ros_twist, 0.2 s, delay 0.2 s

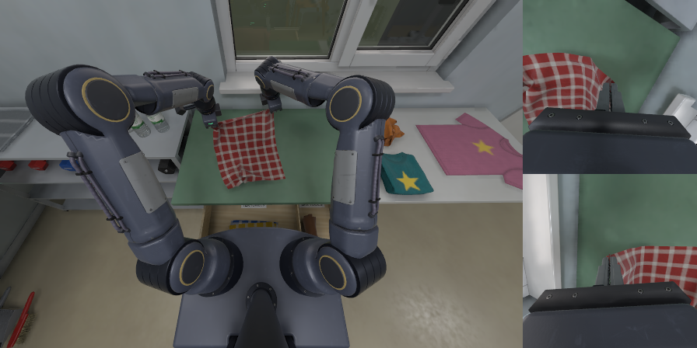R 657 -55 969, 39 -15 -91, -90 -24 -35, 2. L 588 204 944, 30 8 -95, 92 25 31, 2. Base. Head 0 60. Camera 40 1 1480, 49 0 -87, 0 -100 0

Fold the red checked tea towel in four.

right_twist: {linear: {x: -0.040, y: -0.010, z: 0.045}, angular: {x: 0.00, y: 0.03, z: 0.00}}
right_gripper: {position: 0.000}
left_twist: {linear: {x: -0.035, y: -0.008, z: 0.044}, angular: {x: 0.00, y: 0.03, z: 0.00}}
left_gripper: {position: 0.000}
cmd_vel: {linear: {x: 0.000, y: 0.000}, angular: {z: 0.00}}
head: {pan: 0.00, tilt: 0.00}
